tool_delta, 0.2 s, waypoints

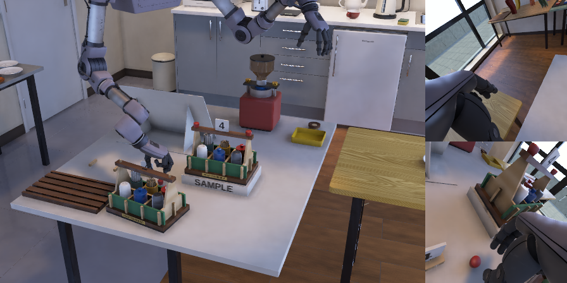R -212 894 1568, 0 100 0, 98 0 19, 33, tips 15 22 124, 23 70 125, 5 70 125, -11 40 66, -27 38 60. L 372 488 1796, -18 98 -5, -59 -7 81, 96, tips 15 12 123, 26 -105 124, 5 -106 125, -16 -106 122, -40 -102 103. Base. Camera 966, 0 44 90, 100 1 0

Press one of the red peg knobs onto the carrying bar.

R503502521500499505501t500500500i500500500m500500500r500500500l500500500 L500500500 B500500500
